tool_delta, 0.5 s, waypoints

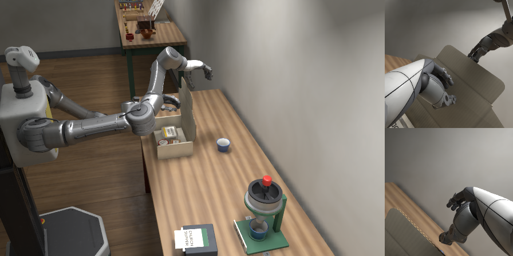R 45 696 1490, 30 94 17, 82 -34 45, 70, tips 12 8 134, 25 94 135, 7 95 135, -11 95 131. L -72 815 1447, 92 16 -36, -39 23 -89, 25, tips 15 -30 134, 25 -71 135, 7 -72 136, -11 -72 131. Base. Camera 1832, 1 55 84, 100 -1 0

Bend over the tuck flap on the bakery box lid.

R507474492500500500501t500500500i500501500m500500500r500500500 L500500500500500500499t500500500i500500500m500500499r500500500 B500500500
